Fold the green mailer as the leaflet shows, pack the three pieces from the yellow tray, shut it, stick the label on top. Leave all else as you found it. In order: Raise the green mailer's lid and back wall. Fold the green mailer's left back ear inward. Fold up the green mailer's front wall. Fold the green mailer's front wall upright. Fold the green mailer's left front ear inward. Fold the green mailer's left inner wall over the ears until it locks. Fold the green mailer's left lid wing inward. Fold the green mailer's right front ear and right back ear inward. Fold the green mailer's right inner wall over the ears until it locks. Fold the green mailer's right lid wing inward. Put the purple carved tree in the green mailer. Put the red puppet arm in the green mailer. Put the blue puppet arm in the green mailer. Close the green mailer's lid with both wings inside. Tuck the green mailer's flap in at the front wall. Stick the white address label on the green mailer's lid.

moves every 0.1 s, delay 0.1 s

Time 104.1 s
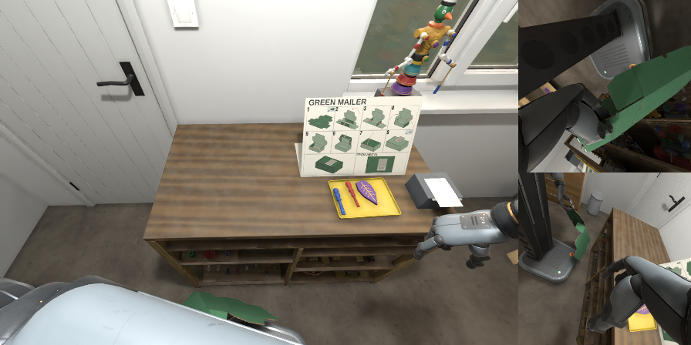C552 R600626291519597484411524539052t516499624i528593625m506544575r487540566e615584204 L445699246524532592439432540000t517463623i524449624m506449624r487450620e412578192 E515552

R500479500e500479500 L500479500e500479500
R500480500e500480500 L500479500e501480500
R500479500e500479500 L500478500e501479499
R500480500e500480500 L500480500e500480500
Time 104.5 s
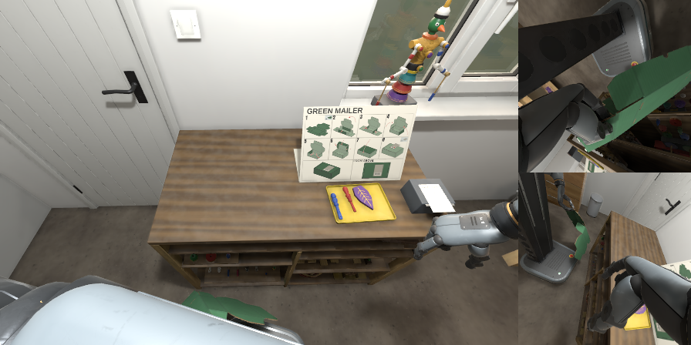C552 R600626291519597484411524539052t516499624i528593625m506544575r487540566e615584204 L445698246524532592439432540000t517463623i524449624m506449624r487449621e412578192 E515552

R500480500e500480500 L500480500e500481500
R500480500e500480500 L500480500e500480500
R500480500e500480500 L500480500e501481500
R500479500e500480500 L500479500e501480500
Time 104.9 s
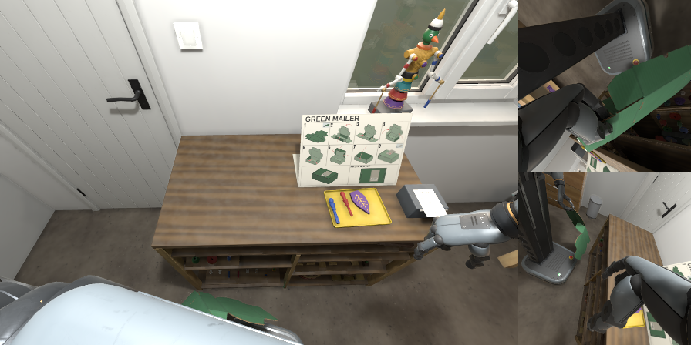C552 R600626291519597484411524539052t516499624i528593625m506544575r487540566e615585204 L445698246524532592439432540000t517463623i524449624m506449624r487449621e412579192 E515552

R500480500e500480500 L500479500e500480500
R500481500e500480500 L500480500e500481500
R500481500e500480500 L500481500e501481500
R500480500e500480500 L500481500e501481500
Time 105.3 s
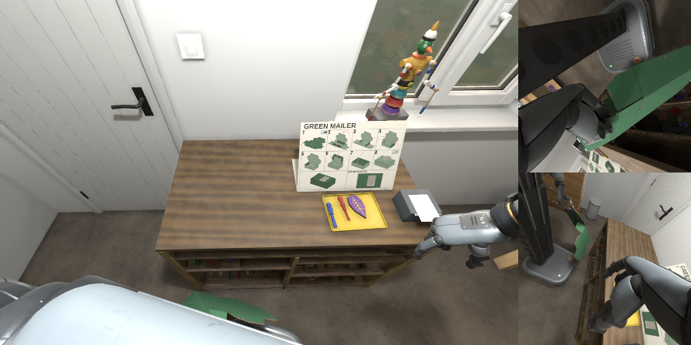C552 R600626291519597484411524539052t516499624i528593625m506544575r487540566e615584204 L445698246524532592439432540000t517463623i524449624m506449624r487449621e412578192 E515552

R500481500e500480500 L500481500e500482501
R500485500e499481500 L500484500e501484502
R500490500e499486500 L500489500e502489502
R500494500e500492500 L500494500e501495501
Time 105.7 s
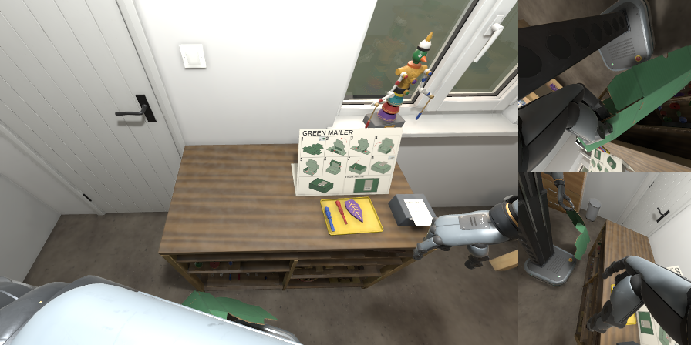C552 R600628291519597484411524539052t516499624i528593625m506544575r487540566e615585204 L445700246524532592439432540000t517463623i524449624m506449624r487449621e412580193 E515552

L500498500e500499500
L500499500
hold
hold
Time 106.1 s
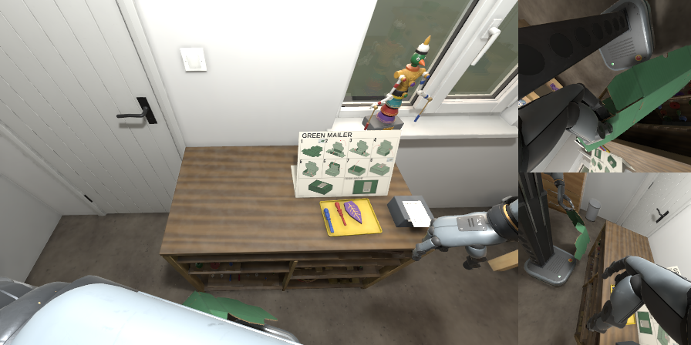C552 R600628291519597484411524539052t516499624i528593625m506544575r487540566e615585204 L445700246524532592439432540000t517463623i524449624m506449624r487449621e412581193 E515552

L499492505498500496500
L497484511496501492500t503475489i499517492m500506497r500503499
L496477516494501489500t503474488i499517491
L495473520492501486500
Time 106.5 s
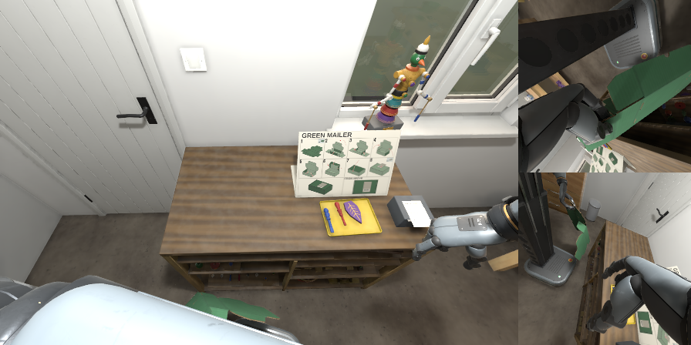C552 R600628291519597484411524539052t516499624i528593625m506544575r487540566e614585204 L444694251528535590433441544000t517463623i524450624m506449624r487449621e403576197 E515552

L496471521491501485500r500504498
L496470521491501485500
L496470521492501484500
L496470521492501484500e469483537
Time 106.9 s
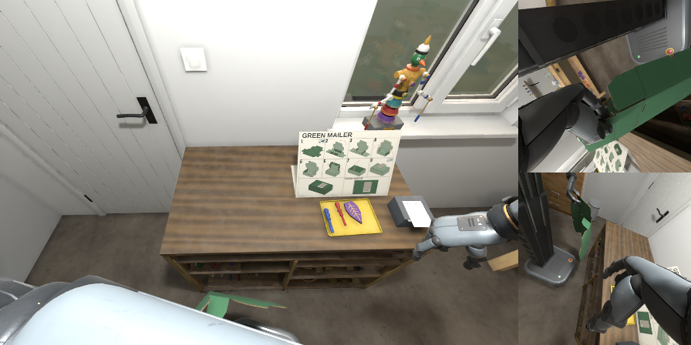C552 R600628291519597484411524539052t516499624i528593625m506544575r487540566e615585204 L443682259538540583422465552000t516463623i524450624m506449624r487450621e387568210 E515552

L496471520492501484500e473482537
L496471519492502485500e480485533
L496471518492502485500
L496472517492502484500
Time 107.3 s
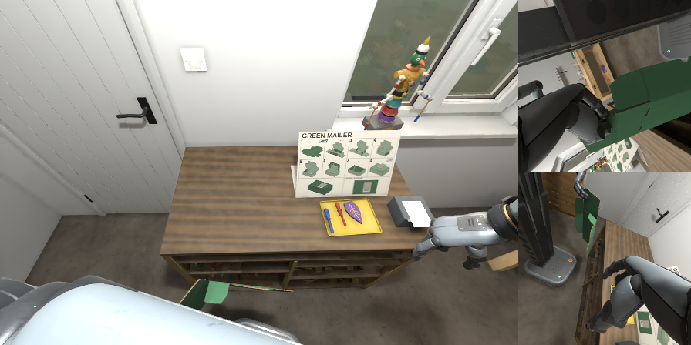C552 R600628291519597484411524539052t516499624i528593625m506544575r487540566e615585204 L442669267549542577418491557000t516463623i524450624m506449624r487449621e378561225 E515552

L497472516492502484500
L496473515492501484500
L496473514492502484500
L496474514492502484500
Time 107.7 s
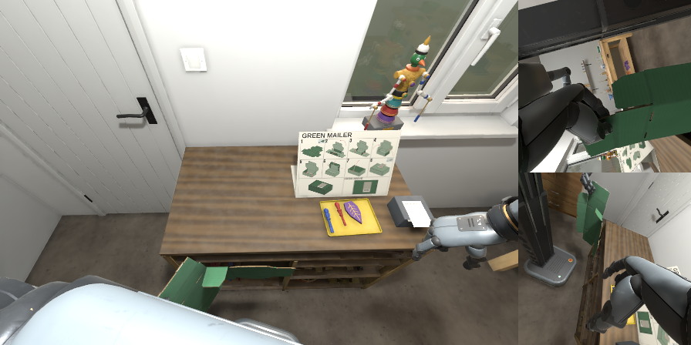C552 R600628291519597484411524539052t516499624i528593625m506544575r487540566e615585204 L441657274560539569421518559000t516463622i524450624m506449624r487449621e374556237 E515552

L496474514492502484500
L496474514492502484500
L497474515492501484500
L497475515492501484500
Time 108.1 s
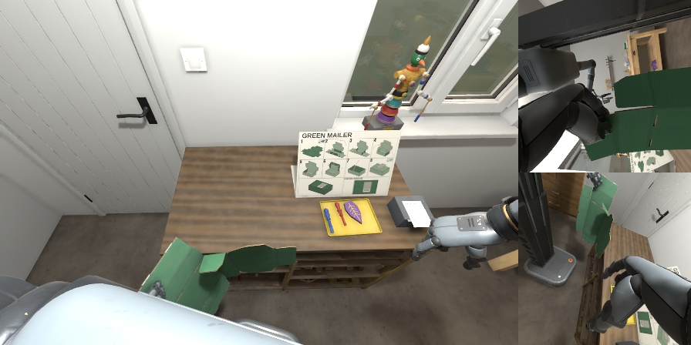C552 R600628291519597484411524539052t516499624i528593625m506544575r487540566e615585204 L440645280571533562430544556000t516462622i524449624m506449624r487449621e373554244 E515552

L496477515493501484500
L496479516493500484500
L496481517493499484500
L496483517494499483500t504476489m500507496r500506497
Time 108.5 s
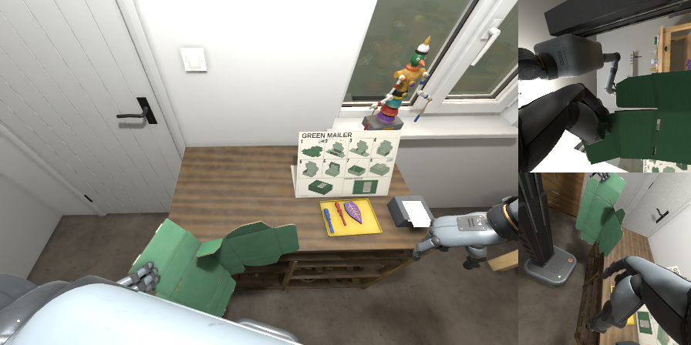C552 R600628291519597484411524539052t516499624i528593625m506544575r487540566e615585204 L438635287578523559443566549000t516462622i524449624m506449624r487448621e373557247 E515552

L496486518494498483500
L497487518493497484500
L496487518493497484500
L496488518494497484500
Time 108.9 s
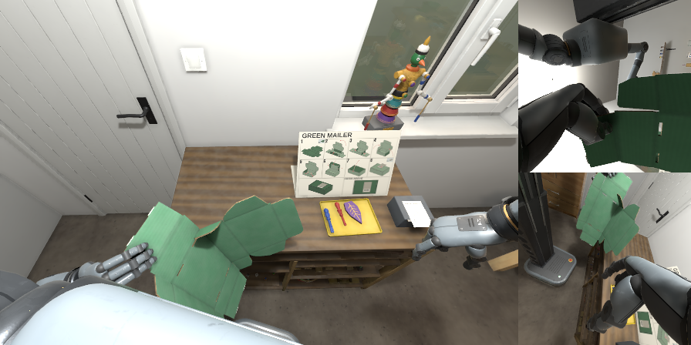C552 R600628291519597484411524539052t516499624i528593625m506544575r487540566e615585204 L436629295580510560460583539000t517462622i524449624m506449624r487448621e374563247 E515552

L497490516495497486500
L498492512496498489500e502510502
L499496506498499494500e501505503
hold
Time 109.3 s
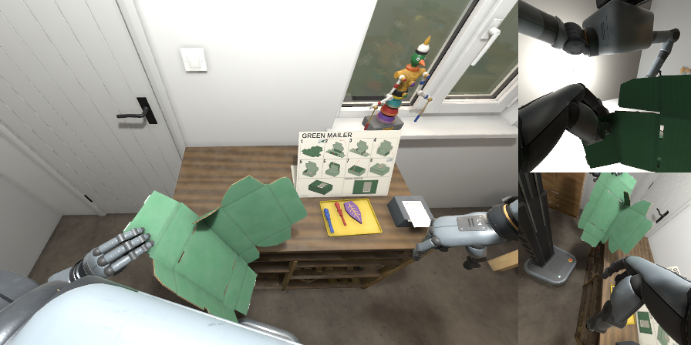C552 R600628291519597484411524539052t516499624i528593625m506544575r487540566e615585204 L435625301579502561473590533000t517462622i524449624m506449624r487448621e375568247 E515552

hold
hold
hold
hold
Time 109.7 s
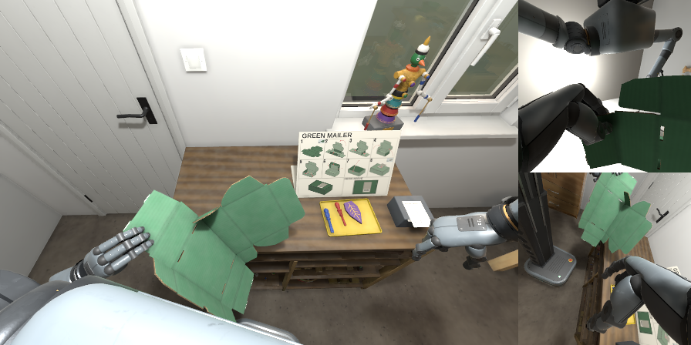C552 R600628291519597484411524539052t516499624i528593625m506544575r487540566e615585204 L435626301579502561472590533000t517462622i524449624m506449624r487448621e375568247 E515552

L498495505500498495500
L496491511499496491500
L495488516499495489500
L495486519499494487500
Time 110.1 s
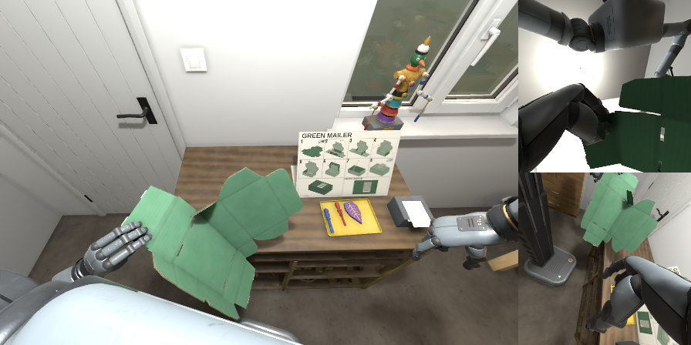C552 R600628291519597484411524539052t516499624i528593625m506544575r487540566e615585204 L434622305576494565480593531000t517462622i524449624m506449624r487448621e375570247 E515552

L495488523498493486500
L495491527499491486500
L496497529500491489500
L497502531500491491500t504477490
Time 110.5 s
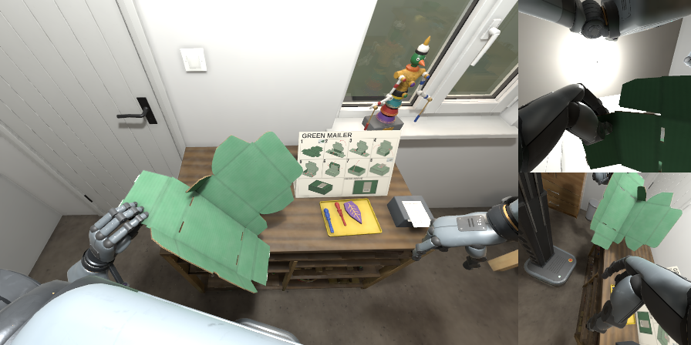C552 R600628291519597484411524539052t516499624i528593625m506544575r487540566e615585204 L432618317565482574495596527000t517462622i524449624m506449624r487448621e378577247 E515552

L498504530500491493500
L498506528500491494500
L499505523501492495500e507516508
L499504517501494497500e505511507
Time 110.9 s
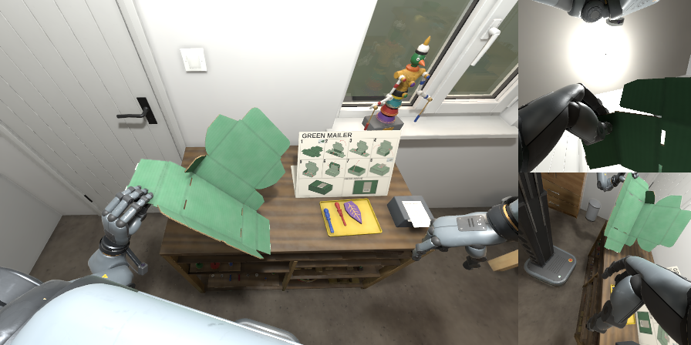C552 R600628291519597484411524539052t516499624i528593625m506544575r487540566e615585204 L431620329553476581501596527000t517462622i524449624m506449624r487448621e382586250 E515552

L500502509e503506502
hold
L500499499
hold
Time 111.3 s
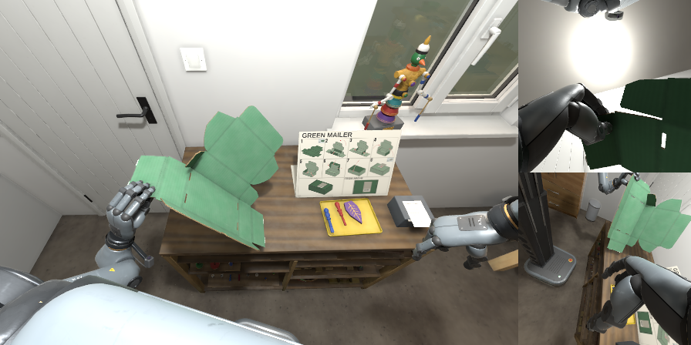C552 R600627291519597484411524539052t516499624i528593625m506544575r487540566e615585204 L431620332551476582501596528000t517462622i524449624m506449624r487448621e382588250 E515552

hold
hold
L499509502499500500500
L497518504m500508496r501507496
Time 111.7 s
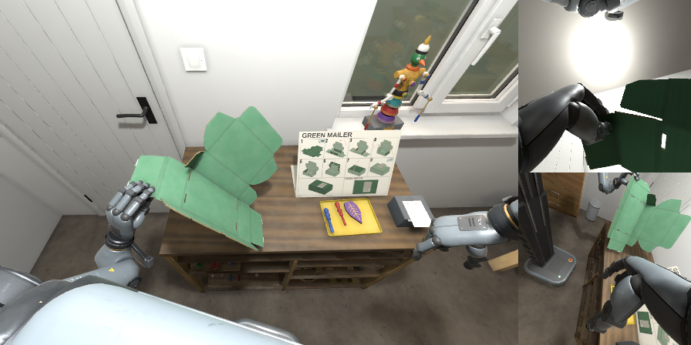C552 R600627291519597484411524539052t516499624i528593625m506544575r487540566e615585204 L430622332551477583500596527000t517462622i524449624m506449624r487448621e383588251 E515552

L495521504499499501500
L492521504498499502500
L488519503496499504500
L485517502495499505500
